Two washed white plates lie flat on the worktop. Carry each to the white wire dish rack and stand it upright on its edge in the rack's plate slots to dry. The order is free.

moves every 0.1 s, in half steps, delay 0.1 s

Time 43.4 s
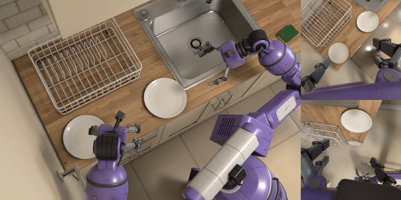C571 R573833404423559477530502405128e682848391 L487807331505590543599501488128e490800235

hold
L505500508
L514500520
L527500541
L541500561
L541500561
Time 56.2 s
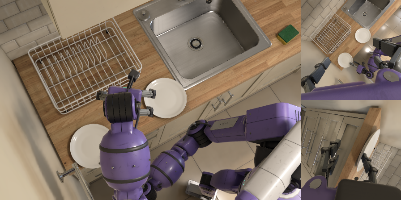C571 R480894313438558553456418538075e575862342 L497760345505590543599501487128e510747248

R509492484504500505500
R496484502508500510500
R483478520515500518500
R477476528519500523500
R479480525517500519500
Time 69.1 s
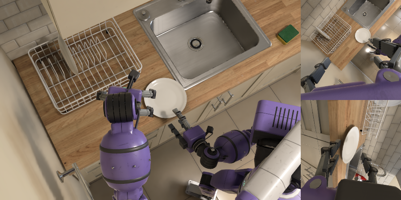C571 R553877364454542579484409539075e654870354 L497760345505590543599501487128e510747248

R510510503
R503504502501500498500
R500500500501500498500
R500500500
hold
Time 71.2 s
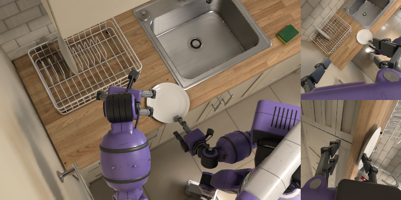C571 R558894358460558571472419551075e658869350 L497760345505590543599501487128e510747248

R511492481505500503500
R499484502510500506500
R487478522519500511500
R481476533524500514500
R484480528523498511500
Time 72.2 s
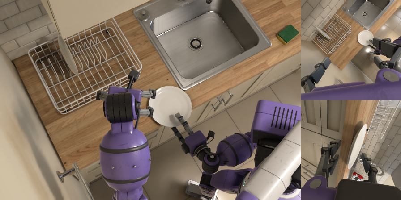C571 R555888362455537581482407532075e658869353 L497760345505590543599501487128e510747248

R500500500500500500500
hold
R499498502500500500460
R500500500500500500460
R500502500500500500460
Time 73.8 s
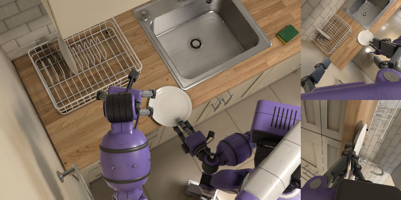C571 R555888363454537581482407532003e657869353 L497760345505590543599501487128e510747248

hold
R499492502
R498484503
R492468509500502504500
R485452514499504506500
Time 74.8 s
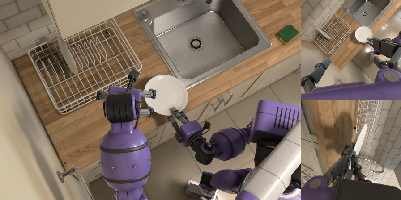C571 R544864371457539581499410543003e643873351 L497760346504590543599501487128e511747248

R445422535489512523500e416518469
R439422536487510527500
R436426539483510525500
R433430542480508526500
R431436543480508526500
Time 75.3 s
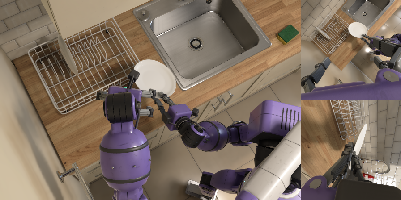C571 R528844381456545578523422558003e615875346 L497760346505590543599501487128e510747248

R431442543480508526500
R429444542479508525500
R430450545477508524500e403468510
R430452545477508524500
R431456546477508524500
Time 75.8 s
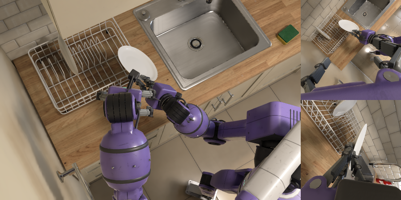C571 R509830393451552570542445572003e587867347 L497761346505590543599501487128e510747248

R432458544477508524500
R433460542475508523500
R435462543475508523500
R435468543475508523500
R435472543475508523500
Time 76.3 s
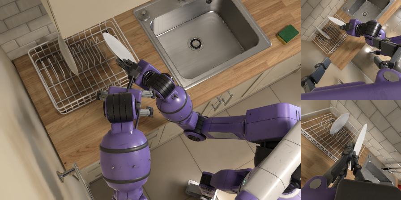C571 R490820405445559559556475579003e566854348 L497760345505590543599501487128e510747248

R435476543475508523500
R437482544475508523500
R437492544473508522500
R435498543473510522500e472462523
R437504544474510520500e479466527
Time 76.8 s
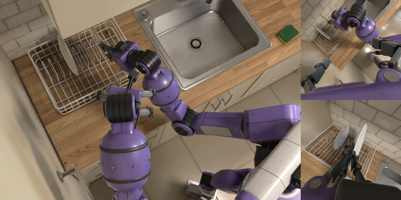C571 R473817417437562546564508577003e554842352 L497760345505590543599501487128e510747248

R440510543475510518500
R448512537478508517500
R459512530484506516500
R474508520489506510500
R486504512494504506500
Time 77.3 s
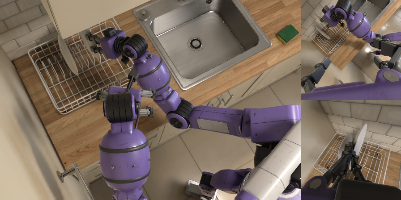C571 R460820426431562538566531568003e550834356 L497761346505590543599501487128e510747248

R493500508
hold
hold
hold
R498508499
R497518498502502501500
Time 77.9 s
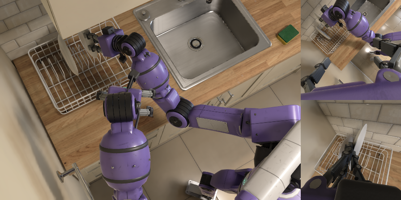C571 R459821427431562538566532568003e550834356 L497760346505590543599501487128e510747248

R492532498
R492540498503502499500
R496548500
R502548501
R504548500
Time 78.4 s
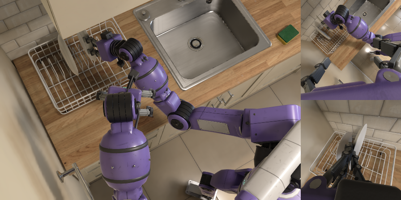C571 R457831427432562540568531567003e553839354 L497761346505590543599501487128e510747248

R504546500
R503544499
R500538500
R498530499
R499520497
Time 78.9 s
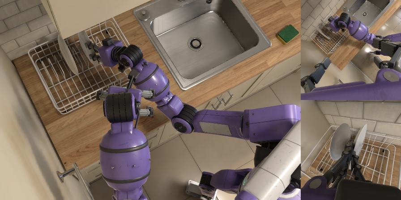C571 R458844427432562540567531567003e556844353 L497760346505590543599501487128e510747248

R501512498
R501506498
R500502500
hold
hold
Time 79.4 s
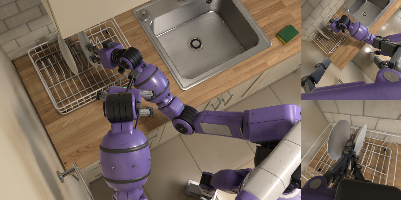C571 R457846427432562540567531567003e557844352 L497760345505590543599501487128e510747248

R500502500498500499540
R500502500498500499540
R500502500500500500540
R500502500500500500540
R500498500500500500528
hold
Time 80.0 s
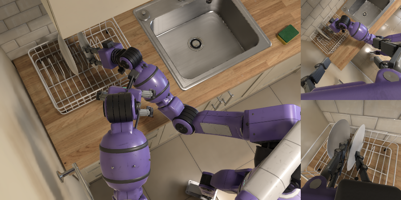C571 R457846427432562540568531567050e557844352 L497761345505590543599501487128e510747248

hold
hold
R501498498
R505492496
R514482492
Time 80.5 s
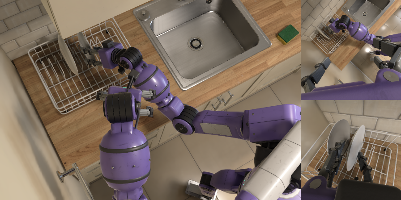C571 R458846426432562540568531567050e557844352 L497761345505590543599501487128e510747248

R520470489
R529460482
R537452473
R542450464
R547450456e499506469
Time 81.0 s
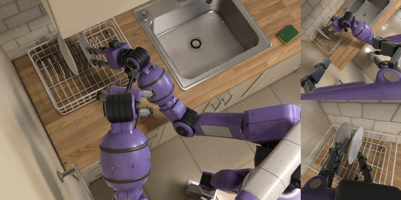C571 R467835420432562540567531567050e558846349 L497760345505590543599501487128e510747248

R548454454
R542462455
R533474464
R521482475
R512490488
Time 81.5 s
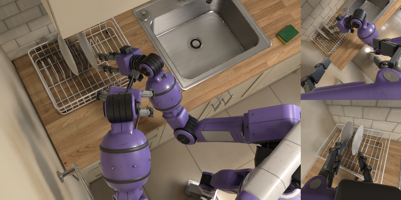C571 R477825410432562540567531567050e558848342 L497761345505590543599501487128e510747248

hold
hold
hold
hold
hold
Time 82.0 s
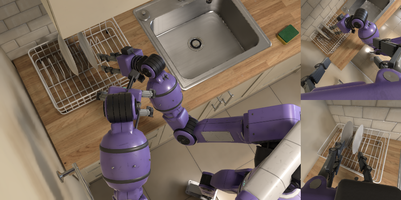C571 R477825409432562540568531567050e558848342 L497760345505590543599501487128e510747248

hold
hold
hold
hold
hold
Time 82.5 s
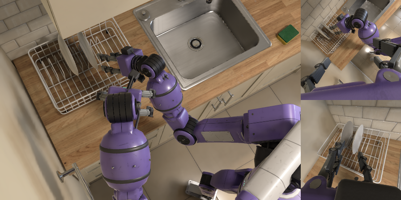C571 R477825409432562540568531567050e558848342 L497760345505590543599501487128e510747248

done
